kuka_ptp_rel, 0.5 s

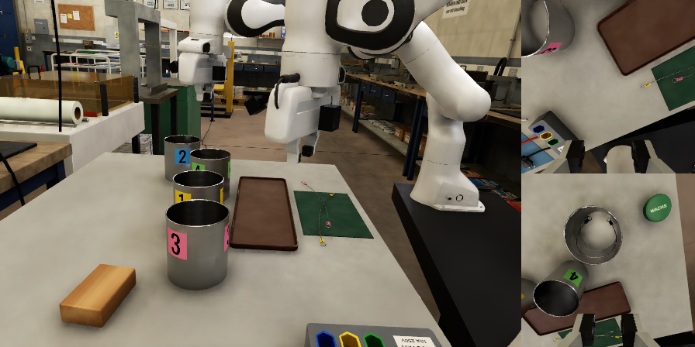R joints 9 45 20 55 -15 80 -145, 779 -99 239, 3 0 -100, -17 -99 -1, 23. L joints 7 -17 4 144 1 54 -10, 482 278 209, 0 0 -100, -34 -94 0, 42. Camera 454 852 364, 15 -93 -32, -98 -18 6

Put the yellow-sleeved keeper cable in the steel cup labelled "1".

R: PTP_REL {A1 -9.86, A2 -22.88, A3 2.60, A4 30.97, A5 5.68, A6 -7.18, A7 -2.82}
R: GRIP(80.0)
L: PTP_REL {A1 8.79, A2 7.97, A3 0.93, A4 8.43, A5 0.00, A6 -16.25, A7 -30.44}
L: GRIP(19.2)
